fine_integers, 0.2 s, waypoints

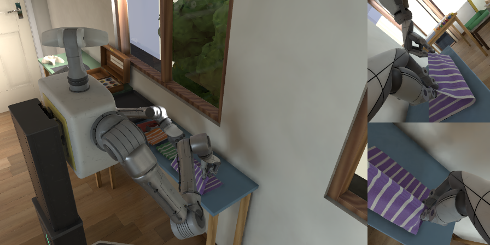R 512 -164 80, -24 -3 -97, 97 2 -24, 0, tips 17 44 135, 28 55 136, 8 54 137, -11 47 60. L 525 39 83, 18 -36 -91, 1 93 -37, 0, tips 17 -44 134, 27 -56 136, 6 -49 134, -11 -46 60. Base. Camera -281 -977 1137, 52 65 -56, 79 -61 3
51240,-16401,8049,-20826,-21242,2829,0,1736,4419,13548,2762,5476,13579,830,5408,13712,-1068,4670,6035,52502,3922,8259,-401,29074,-5545,0,1743,-4401,13445,2719,-5573,13624,620,-4925,13414,-1148,-4649,6039,0,0,0

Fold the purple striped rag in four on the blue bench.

52968,-16633,7287,-20830,-20696,3404,11,1910,5974,12978,2395,4664,13260,642,4520,13253,-1067,4676,6034,54457,3745,7449,78,29670,-5737,0,1825,-5517,12996,2349,-4550,13249,589,-4575,13218,-1101,-4598,6029,5,-7,-3
